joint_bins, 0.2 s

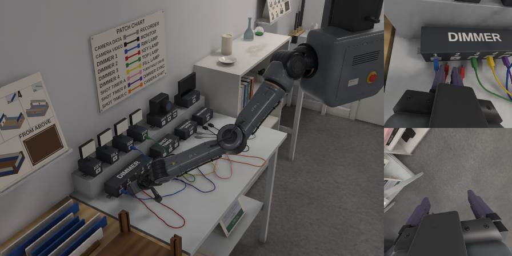R joints 83 69 -102 88 -71 -2 109, 448 -490 176, 0 0 -100, 0 -100 0, 94. L joints -16 45 39 42 -43 4 21, 294 795 30, 69 21 -70, 29 -96 0, 19. Torso joints 537. Base. Camera -1008 1194 1126, 76 -40 -51, -47 -88 0

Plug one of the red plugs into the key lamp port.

128 128 128 128 128 128 128 255 131 128 125 122 129 131 126 52 128 128 128 128
